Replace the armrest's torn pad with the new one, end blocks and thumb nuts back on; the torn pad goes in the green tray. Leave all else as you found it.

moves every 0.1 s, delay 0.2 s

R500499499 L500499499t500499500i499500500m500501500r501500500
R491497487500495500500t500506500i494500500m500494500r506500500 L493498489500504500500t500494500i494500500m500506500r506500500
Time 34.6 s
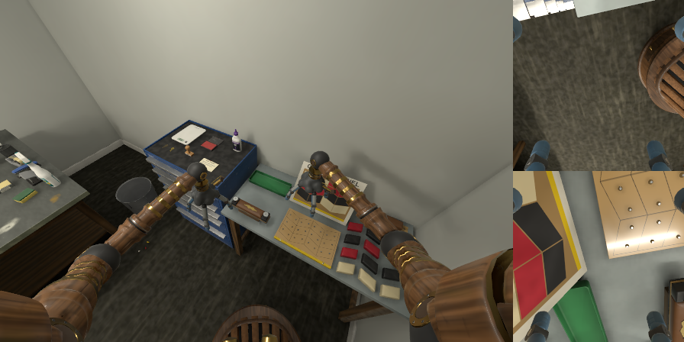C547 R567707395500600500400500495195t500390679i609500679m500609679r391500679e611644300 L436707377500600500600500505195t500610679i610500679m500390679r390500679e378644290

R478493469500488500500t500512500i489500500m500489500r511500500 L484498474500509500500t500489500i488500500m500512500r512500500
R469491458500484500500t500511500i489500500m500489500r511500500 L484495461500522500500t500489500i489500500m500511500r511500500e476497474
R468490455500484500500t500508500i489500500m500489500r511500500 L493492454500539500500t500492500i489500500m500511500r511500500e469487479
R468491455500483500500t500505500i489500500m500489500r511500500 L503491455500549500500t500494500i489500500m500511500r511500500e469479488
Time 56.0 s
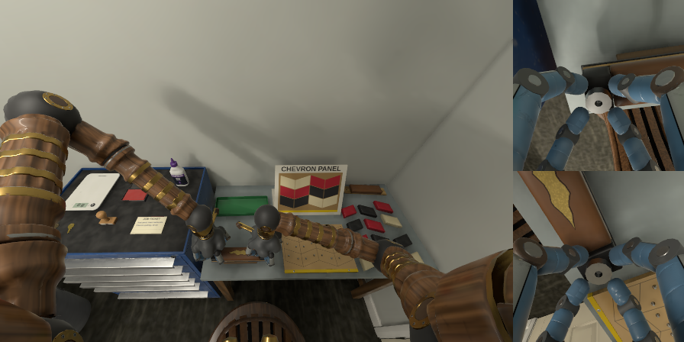C547 R505696319500600500594500535038t500471679i529500679m500529679r471500679e604651297 L453696319500600499579500561038t500529679i529500679m500471679r471500679e385549335

R500500499t500506500i495500500m500495500r505500500 Lt500494497i490500495m500510495r510500495
R500500499500501500500t500503498i496500497m500496498r504500498 L500500499501501500500t500490494i485500491m500516491r515500492
R500500499500502500500t500507495i489500493m500489494r511500494 L501499499501502500500m500515493
Rt500511493i483499490m500483490r517500490 L501498499500502500500t500493497i489500495m500511495r511500495
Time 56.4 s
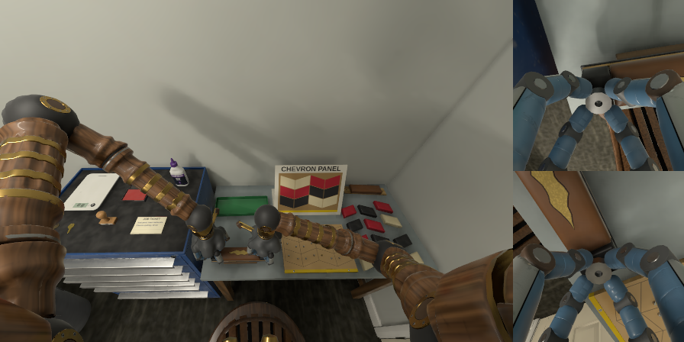C547 R505696319500600500595500533025t500478680i523500680m500523679r478500679e604652296 L453697318500600500581500559025t500522678i522500678m500478678r477500677e383551335

R500499499500498500500t500508496i487500493m500487493r512500493 L501498499500498500500
R500499499500478500500 L500499499500478500500
R500499499500457500500e512468536 L500499499500457500500
R500498499500448500500t500509495i487500493m500487493r513500493 L500499499500448500500t500493496i488500494m499513494r512500494
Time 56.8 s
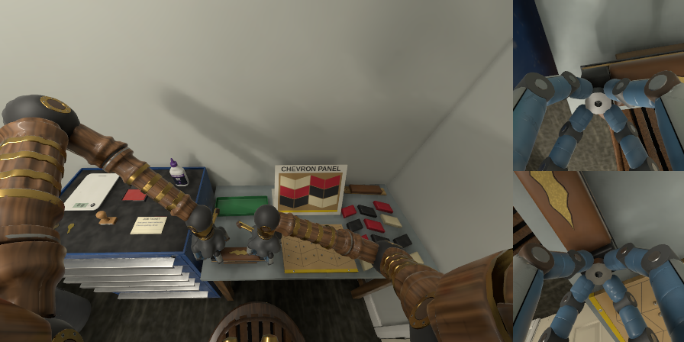C547 R505697319500600500593500537023t500479678i522500678m500521678r479500678e603652296 L453697318500600500578500563025t500522678i522500678m500477678r478500678e383551335

R500498499500446500500t500510495i485500492m500485492r514500493e510459540 L500499499500446500500t500491495i486500493m499515493r514500493
R500499499500446501500t500511494i483500491m500483491r516500491 L500499499500447500500t500490495i484500492m499516492r515500492
R500498499499447501500i482499490m501482490r517500490e503458536 L501499499500447500500t500489494i483500491m500517490r516500491
R500498498499447500500t500511494 L501499499500447501500i484500491
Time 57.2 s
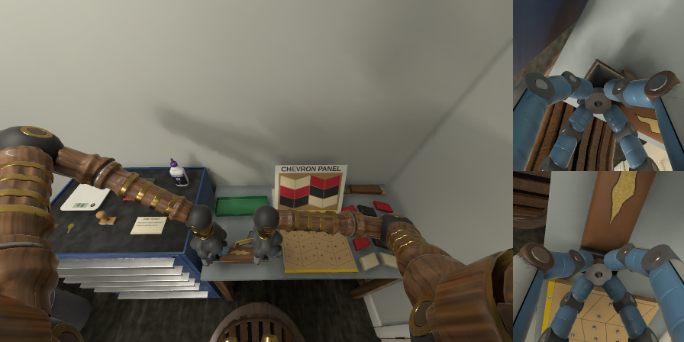C547 R505697319501600501539499592023t500479678i521501678m500521678r479500678e608636312 L453697318501600499510501599025t500522678i522500678m500478678r478500678e369565327

R500498499499447500500 L501499499501447501500
R500498499499447500500e495458530 L501499499501447501500
R500498498500447500500 L501499499500447500500
R500498498500447500500 L501499499500447500500
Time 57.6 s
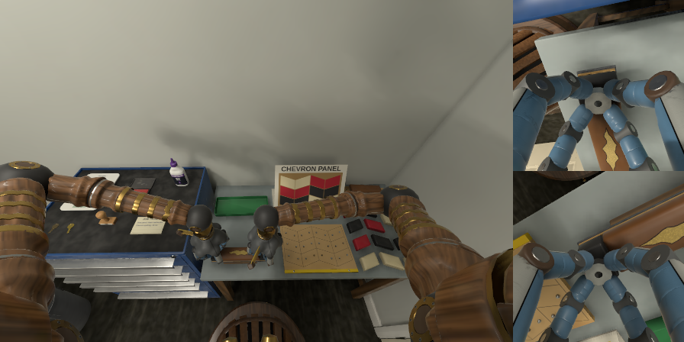C547 R505697319501600500450500587022t500479678i521500678m500521678r479500678e607614330 L453697318500600499427501568024t500522677i522500678m501478678r478500677e357586313

R500498498499447500500e490460523 L501498499500447501500
R501498499499446500500 L501499499500447501500
R501498499499446500500e483460520 L501499499501447500500
R501498498499447500500 L501498499501447500500m499516491r515500492
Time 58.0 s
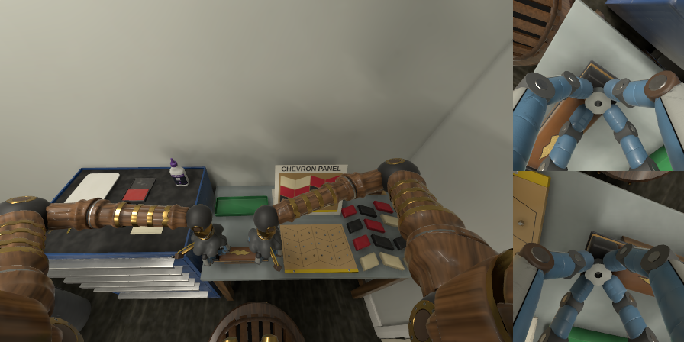C547 R505697319500600501405500532022t500479678i521500678m499521678r479500678e604601338 L453697318500600499400500503024t500522677i522500678m501478678r478500677e353600303

R501498498499447500500i483499491r518501491e481461516 L501498499500447501500e504539472
R501498499500447500500 L501499499500447501500
R501498499500447500500e477463513 L501499499500447501500
R501498498499447500500 L501498499500447501500
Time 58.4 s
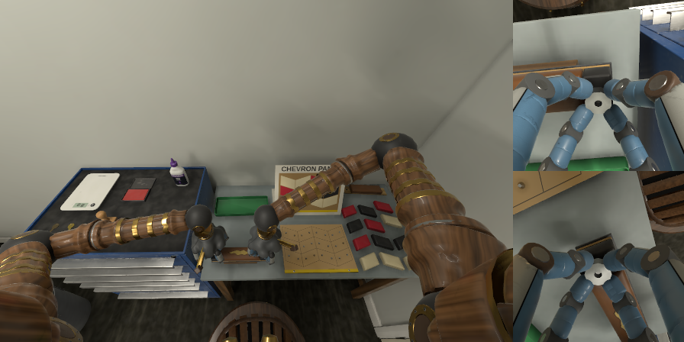C547 R505697319500600500412500452022t500479678i521500678m500521678r479500678e596584347 L453697318501600499430500429024t500522678i522500678m500478677r478500677e353618289

R501498499499447500500e473465509 L501498499501447501500
R501498499500447500500 L501499499501446501500
R501498499500447500500e471467506 L501499499500446500500
R501498499500447500500 L501498499500447500500
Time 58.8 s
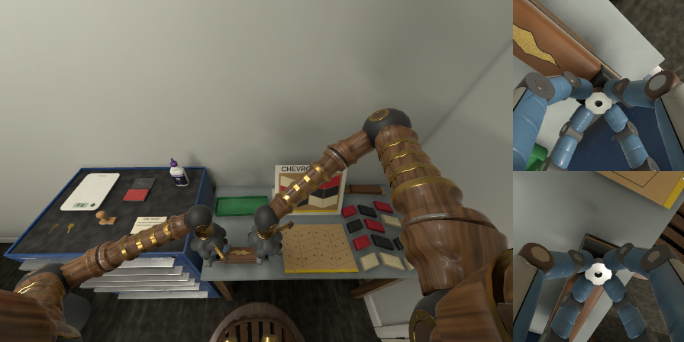C547 R505696319500600500475500403022t500479678i521500678m500521678r479500678e585568352 L453696318500600499505499400024t500522678i522500678m500478677r478501677e359637274

R501498499500447500500e468466503 L501498499500447501500
R501498499500447500500 L501498499500447501500
R501498499500450500500 L501498499500451501500
R501498499500469500500 L501498499500470501500
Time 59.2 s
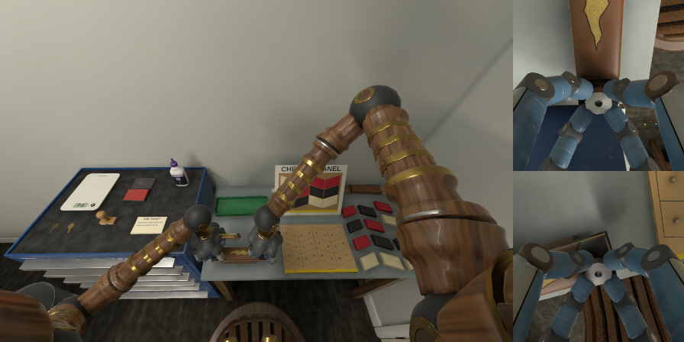C547 R505696319500600500554500416022t500479678i521500678m501520678r480500678e571554354 L453696318501600499577498436024t500522678i522500678m500478677r478501677e372654258

hold
Rt500510495i485501492m500486492r514501492 L501498499501499501500t500491495i487501494m501513494r513499494
Rt500508496i488501494m500489494r511501494 Lt500493496i490501495m501510495r510499495
hold
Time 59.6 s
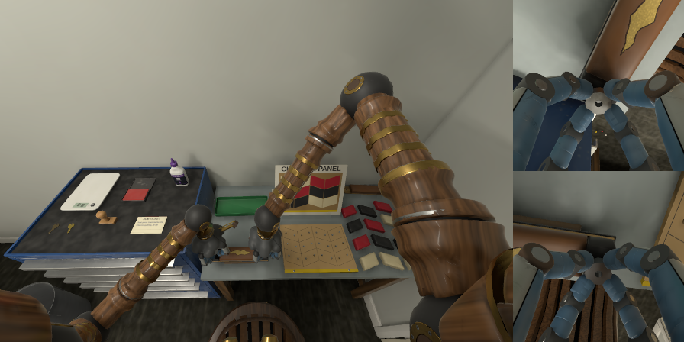C547 R505696319500600500582500442022t500479678i521500678m501521678r480500678e563547354 L453696319501600499595499469024t500522678i522500678m500478677r478501677e383662251

Rm500488494r512500494
Li490502495
Le498499505
R501498499
hold
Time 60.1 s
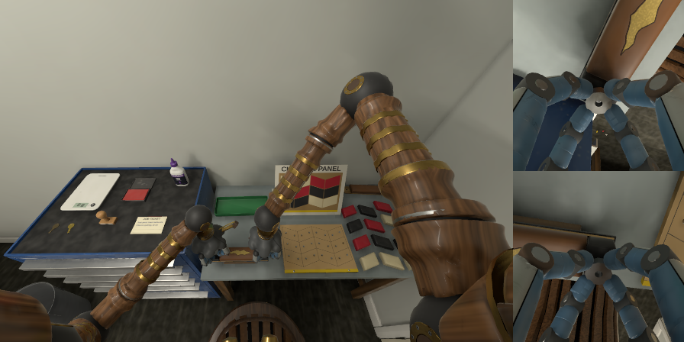C547 R505696319500600500581500442023t500479678i522500678m501521678r479500678e563547354 L453696319501600500595499469025t500522678i522500678m500478678r478501678e382662251

hold
R501498499500502500500t500504498i494501497m500494497r506500497 L501498499500502500500t500496498i495501498m500505498r506499498e496496506
R501498499500504500500t500499500i499500500m500499500r501500500e509505500 L501498499500504500500t500501500i499500500m500501500r501500500e491492510
R501498499500504500500i501500500m500501500r499500500e509507500 L501498499500505500500i501500500m500499500r499500500
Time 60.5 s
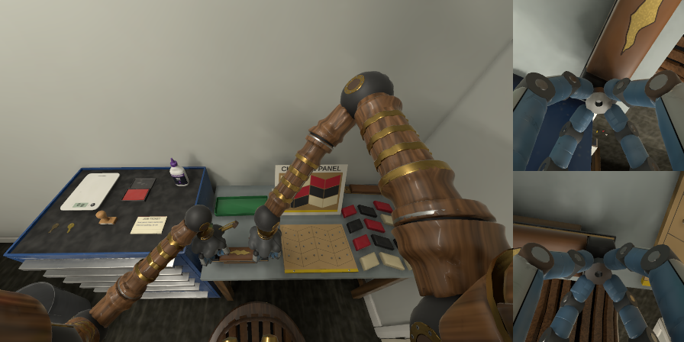C547 R505696319500600500581500441023t500478678i522500678m501521678r479500678e563546354 L453696319501600500595499468025t500522678i522500678m500478678r478501678e381661252

R502499499500504500500t500499500i501500500m500501500r498500500 L501499499500505500500t500502500i502500500m500499500r498500500
R501500499500505500500t500498499i502500499m500502499r498500499 L501500499500505500500t500502499i502500499m500498499r498500499
R501500499500508500500t500497499i503500499m500503499r498500499 L500500499500508500500t500503500i503500500m500497500r498500500
R501500499500525500500t500495500i505500500m499505500r495500500 L500499499500524500500t500502500m500498500r498500500
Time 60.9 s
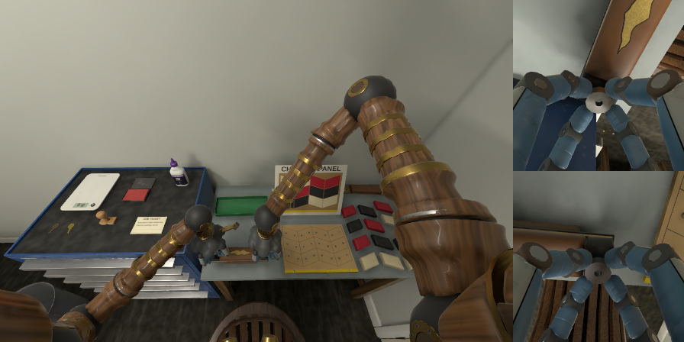C547 R506696319500600500577500436027t500476679i523500679m501523679r477501679e566549354 L453696319500600500592499462029t500524678i524500678m499476678r475501678e378659254

R501499499500543500500m499505501 L501499499500543500500i503500500m500497500r498499500
R501500499500550500500r496499501 L501500499500551500500t500502501m501497501r498499501
R501500499501551500500e529530496 L501499499500552499500i502500501r498499501e481480518
R501500498501552500500 L501499499500552499500i502500501e472461534
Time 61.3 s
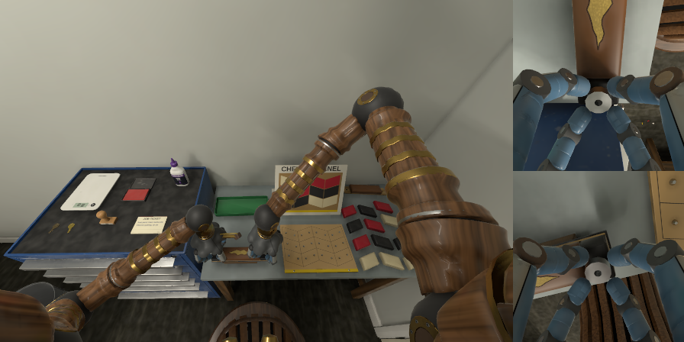C547 R506696319500600499530499405037t500471678i528500679m500528679r472500679e577559354 L453696319499600500557500418035t500527678i527500678m500473678r473501678e367648265

R500499498500552500500m500501500 L500499499500551499500m500499500r499500500
R500500499500551500500i501500500 L500499500500554500500t500501500r499500500
R501501499501551500500e523534490 L501499499500552499500
R501500499501551500500 L501499499499551499500
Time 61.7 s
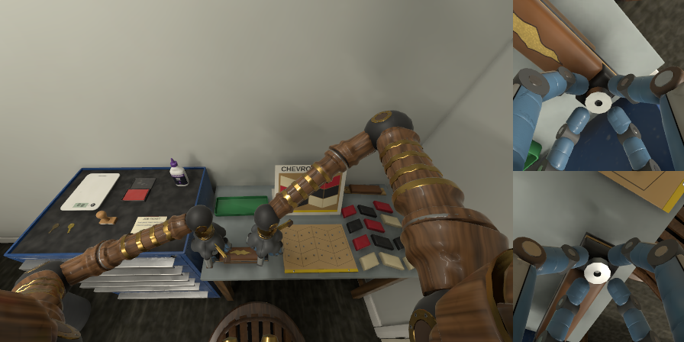C547 R506696319500600499462499408038t500471678i529500679m500529679r471500679e586569352 L453696319500600500491500400037t500528678i529500679m500471679r472500679e359636276

R500499499500551500500e521533487 L500499499499552499500
R501500499500552500500 L500499499500552499500
R501500499501552500500 L500499499500551500500
R500500498501551500500e515536483 L501499499500551500500
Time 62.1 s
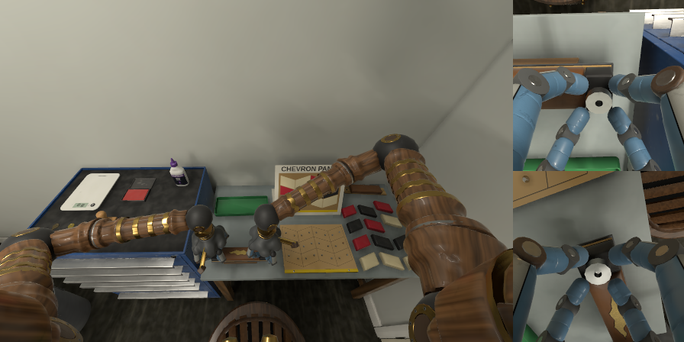C547 R506696319500600499404500473039t500471678i529500679m500529679r471500679e599589344 L453696318500600500416500446039t500529678i529500679m500471679r471500679e353613294

R500500498501551500500 L501499500500552499500
R500500499501552500500 L500499499500552499500
R501499499500552500500e511536478 L500498499500551500500
R501499499500551500500 L500499499500551500500
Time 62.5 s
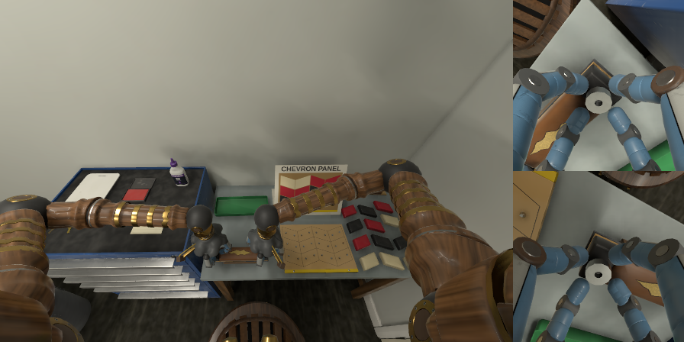C547 R505696319500600500413500550039t500471678i529500679m500529679r471500679e606606335 L453696318501600500403501522039t500529678i529500679m500471679r471500679e354595307

R501500499501551500500 L501499499500551500500e517459528
R500500499501551499500 L500499499500551500500
R500500499500552500500e501538472 L500499499499552500500
R500500499501552500500 L500499499499552500500
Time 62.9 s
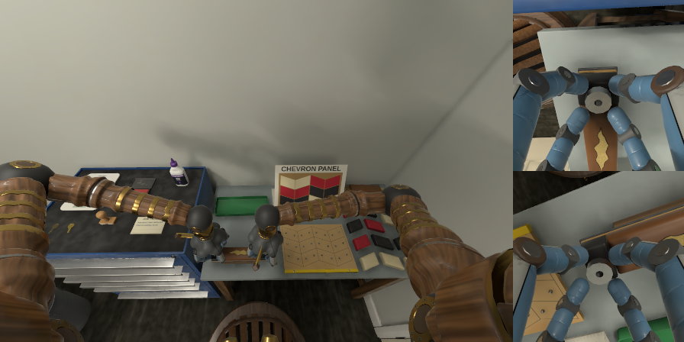C547 R506696319500600500466500594039t500471678i529500679m500529679r471500679e609618327 L453696318500600500439500580039t500529678i529500679m500471679r471500679e359582316

R500500499501551499500 L501499499500551499500
R500500498500551499500 L500499499500551499500
R500500498501551500500e491536464 L500499499500552500500
R500500499501551500500 L500499499500552500500
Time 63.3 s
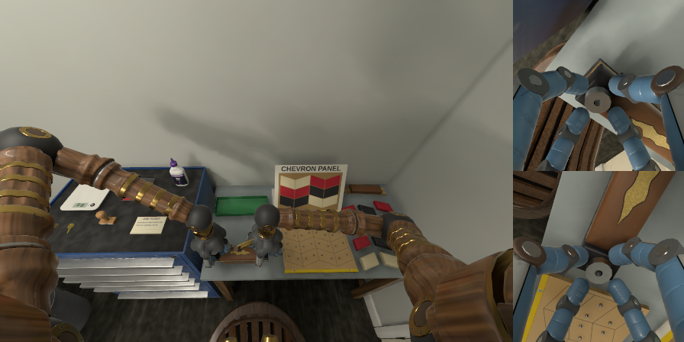C547 R505696319500600499544501590039t500471678i529500679m500529679r471500679e609635313 L453696318500600500515500599039t500529678i529500679m500471679r471500679e369565326

R501499499501548499500e485532465 L500499499500547500500
R500500498501530499500 L500499500500529500500
hold
hold
